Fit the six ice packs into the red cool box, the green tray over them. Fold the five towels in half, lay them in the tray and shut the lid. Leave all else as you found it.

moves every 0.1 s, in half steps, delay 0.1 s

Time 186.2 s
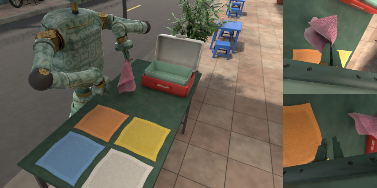C536 R451678500520588542538453580015e398604423 L482642545527595488586470459003e509604608

L500504500
hold
hold
hold
hold
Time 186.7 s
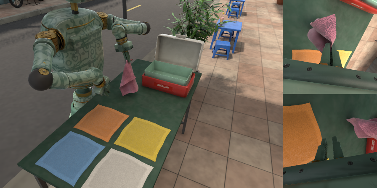C536 R451678500520588542538453580015e398604423 L482643544528595487586469459003e508606609

hold
hold
hold
hold
hold
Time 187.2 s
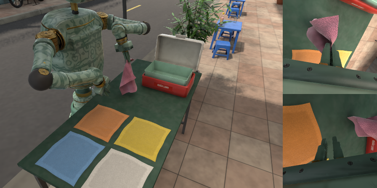C536 R451678500520588542538453580015e398604423 L482643544528595487586469459003e508605609

hold
hold
hold
hold
hold
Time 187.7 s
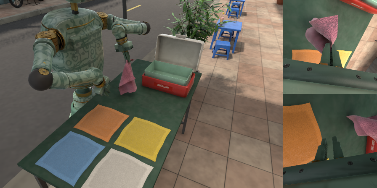C536 R451678500520588542538453580015e398604423 L482643544528595487586469459003e508605609

hold
hold
hold
hold
hold
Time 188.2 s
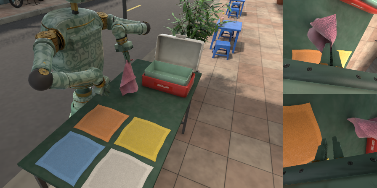C536 R451678500520588542538453580015e398604423 L482643544528595487586469459003e508605609

hold
hold
hold
hold
hold
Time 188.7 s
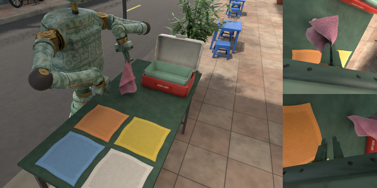C536 R451678500520588542538453580015e398604423 L482643544528595487586469459003e508605609

hold
hold
hold
hold
hold
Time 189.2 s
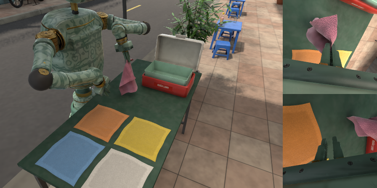C536 R451678500520588542538453580015e398604423 L482643544528595487586469459003e508605609

hold
hold
hold
hold
hold
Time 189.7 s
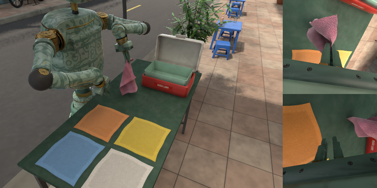C536 R451678500520588542538453580015e398604423 L482643544528595487586469459003e508605609

hold
hold
hold
hold
hold
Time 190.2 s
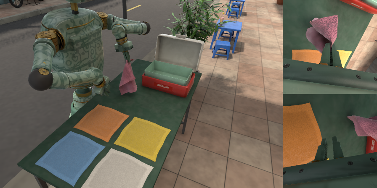C536 R451678500520588542538453580015e398604423 L482643544528595487586469459003e508605609

hold
hold
hold
hold
hold
